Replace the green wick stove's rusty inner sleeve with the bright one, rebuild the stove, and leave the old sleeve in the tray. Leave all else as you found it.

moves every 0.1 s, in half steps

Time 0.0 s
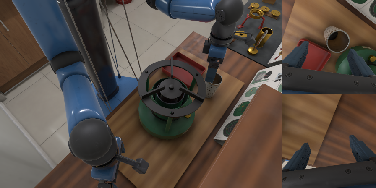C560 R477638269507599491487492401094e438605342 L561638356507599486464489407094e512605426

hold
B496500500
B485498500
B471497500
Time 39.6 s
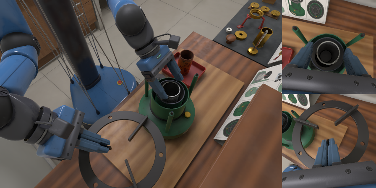C560 R475605277566574492488500401006e406594348 L519617325551575459437501423074e469592424

L491466525
L493476545
L499492565499502499500
L503508572
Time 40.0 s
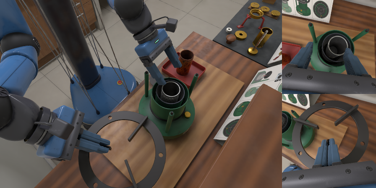C560 R475605277566574492488500401006e406594348 L518614334551575458436501423074e468597432

L501520574
L494534572500500500500
L486548572499502499500
L477560569
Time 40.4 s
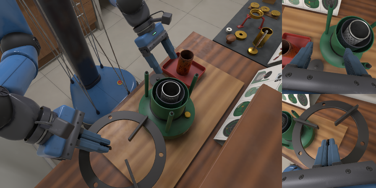C560 R475605277566574492488500401006e406594348 L517623352551574457435500424074e465604448

L472568566
L466572563499500499500
L463574560
L465572556499502499500
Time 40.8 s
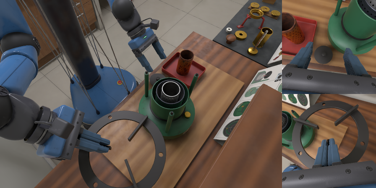C560 R475605277566574492488500401006e406594348 L509639366552574456435500424074e459608466

L468564545
L477546531
L485526519499500501500
L493512510
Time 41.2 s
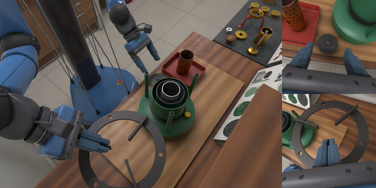C560 R475605277566574492488500401006e406594348 L505648372551573455435500424074e456608476

hold
hold
hold
L504504499500500500462
L510514493
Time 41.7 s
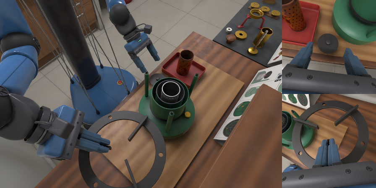C560 R475605277566574492488500401006e406594348 L505648372551573455434500424074e456608476

L519526485
L527536477
L532542475501500499500
L527540477
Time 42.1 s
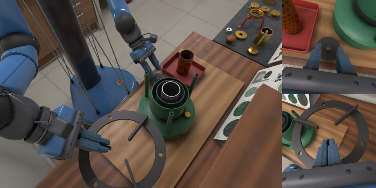C560 R475605277566574492488500401006e406594348 L511656367551573456434500424036e458608470

L520528483
L511516492
L504506499
hold
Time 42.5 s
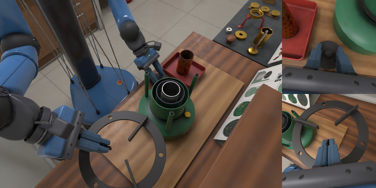C560 R475605277566574492488500401006e406594348 L514661364552573456435501424036e459608466

L500498500
hold
L500498500500500500464
hold
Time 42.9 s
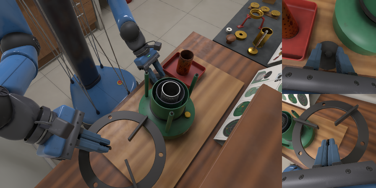C560 R475605277566574492488500401006e406594348 L514661364552573456434501424036e459608466

hold
hold
hold
hold
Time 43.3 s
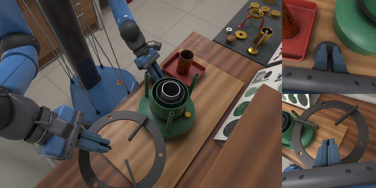C560 R475605277566574492488500401006e406594348 L514661364552573456434501424015e459608466

L499500501
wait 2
L499488501
L499470501
L500442500
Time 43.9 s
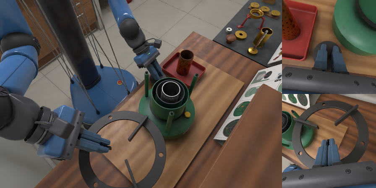C560 R475605277566574492488500401006e406594348 L514656364551574456434501424015e459608466

L500420497499498499500
L500404492
L503398486
L503400477500498500500
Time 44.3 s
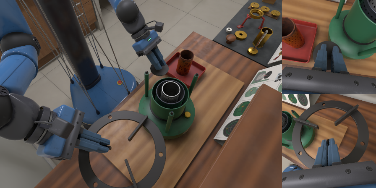C560 R475605277566574492488500401006e406594348 L514636362552573456435500424015e460608464

L503406472
L504416463
L507428455
L508438442
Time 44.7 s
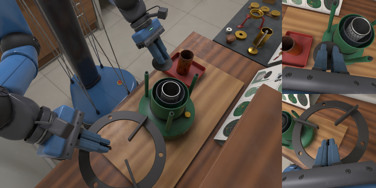C560 R475605277566574492488500401006e406594348 L515618353553573456436500423015e463605452

L509446431
L510456424500498500500
L512466420
L513480421
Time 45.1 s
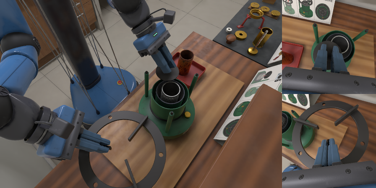C560 R475605277566574492488500401006e406594348 L518610337553573457437501423015e467598434

L514490428
L511496448
L506500469
L502500487
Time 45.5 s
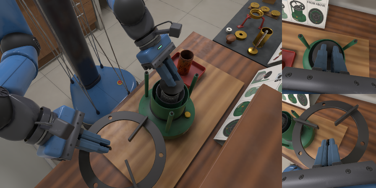C560 R475605277566574492488500401006e406594348 L520610324553573457437501423015e470592424

hold
hold
hold
hold
L500506500
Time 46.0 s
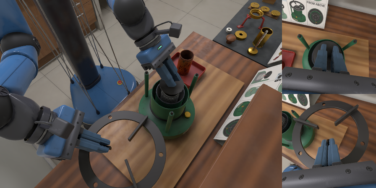C560 R475605277566574492488500401006e406594348 L520610324553573457436500423015e470592423

L500514500
L499518501
L500518503
L500516503
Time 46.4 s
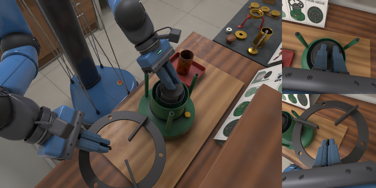C560 R475605277566574492488500401006e406594348 L520613324553573457436500423015e469592424

L499512501
L499506501
hold
hold
L499502501501500501521
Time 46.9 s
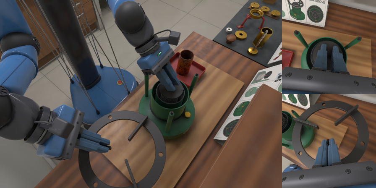C560 R475605277566574492488500401006e406594348 L520615324553573457437500423015e469593425

hold
hold
hold
hold
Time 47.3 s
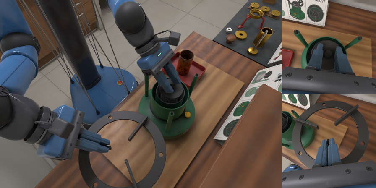C560 R475605277566574492488500401006e406594348 L520616324553573457437501423036e469593424

R499496501
hold
hold
R505496511499496499500 L496488504
R515496522499492499500 L494476508
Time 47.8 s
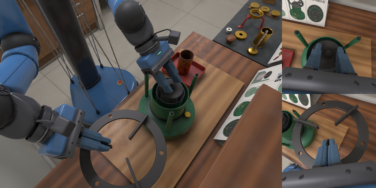C560 R476605278566574493490500400006e406595348 L519614325553573457437501423036e469592424

R530496540500486497500 L497470520500498500500
R543498559500480497500 L502470534500496500500
R554498573500476500500 L519478557500494500500
R558498580500474500500 L534488579500492500500
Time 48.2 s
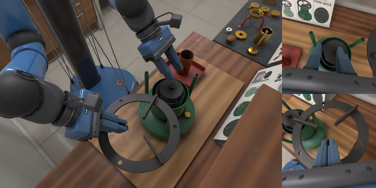C560 R486605291566575504506500400006e410595351 L522609334554574459439500421036e469595428

R560496583500472497500 L545496590500490500500
R560498583500470497500 L549502594500490500500
R560498583501470499500 L550506596500492500500
R559498579501472499500 L549506594500492500500
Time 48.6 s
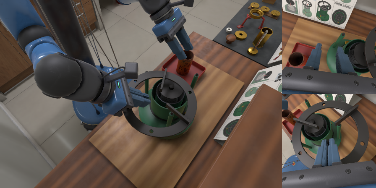C560 R500606309564575519529500404006e416595354 L533609355556574462444500417036e471601441

R552496572500476497500 L546506586501492499500
R544496563500478497500 L539506576501494499500
R532496545500484497500 L527504554
R518498527500490497500 L518500533500498500500
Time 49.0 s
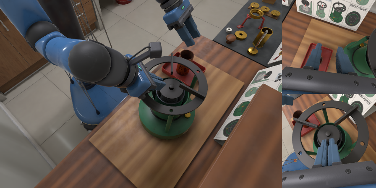C560 R509606321561574528542499409006e421594357 L541611369558574465447500415036e470604450

R505498511 L508500514
R499496501501500499500
R499496499
L497498500
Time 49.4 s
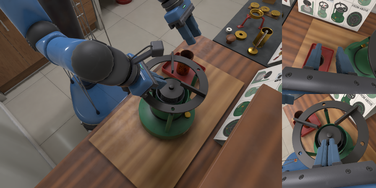C560 R510606322561574529543500410006e422593357 L542611370558574465448500415036e471604451

hold
hold
hold
R500494503
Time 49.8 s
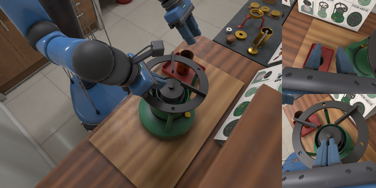C560 R510606322561574529543500410006e422593357 L542611370558574465448500415036e470604451

hold
hold
hold
R499504499
R499510496501500499500
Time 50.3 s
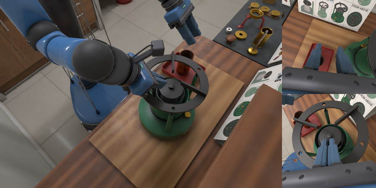C560 R510606322561574529543500410006e422593357 L542611370558574465448500415036e471604451

R497516497
R499520499
R497520500
R499512501
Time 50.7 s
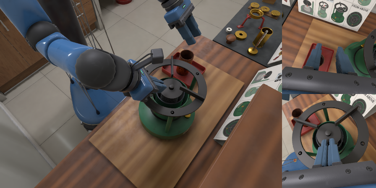C560 R510611321560574529543500410006e421594358 L542611370558574465448500415036e471604451

hold
R499498501
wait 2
R499500501501500501524
hold
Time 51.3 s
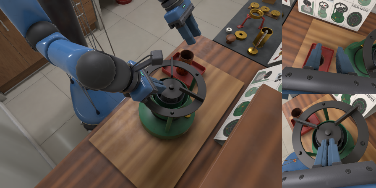C560 R510612321560574529543500410006e421594358 L542611370558574465448500415036e471604451

hold
hold
R500500500
hold
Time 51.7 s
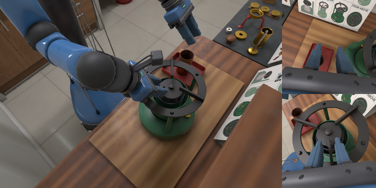C560 R510612321560574529543501410030e421594358 L542611370558573465448500415036e470604451

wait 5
R499500499
hold
hold
hold
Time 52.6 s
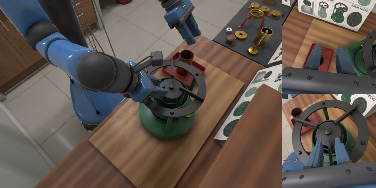C560 R510612321560574529543501410030e421594358 L542611370558573465448500415036e471604451

R497488500499500499530
R492474497
R487454493
R487434490
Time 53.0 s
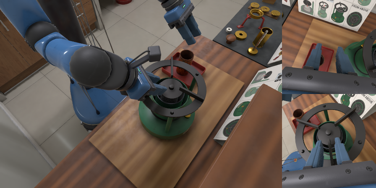C560 R508606320561574529543500410030e421594356 L542611370558573465448500415036e471604451

R487424490
R490426493
R493446496
R496466496
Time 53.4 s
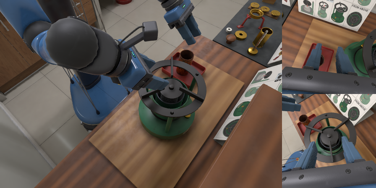C560 R506591319561574529543500410060e424590352 L542611370558573465448500415036e471604451

R499484499
hold
hold
hold
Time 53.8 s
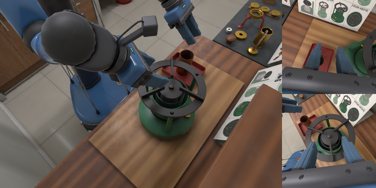C560 R506589318561574529543500410060e425589351 L542611370558573465448500415036e471604451

hold
hold
hold
hold
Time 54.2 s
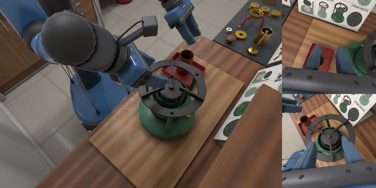C560 R506589318561574529543500410060e425589351 L542611370558573465448500415036e471604451

hold
hold
hold
hold
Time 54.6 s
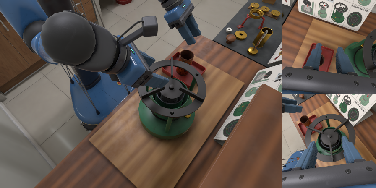C560 R506589318561574529543500410060e425589351 L542611370558573465448500415036e471604451

done
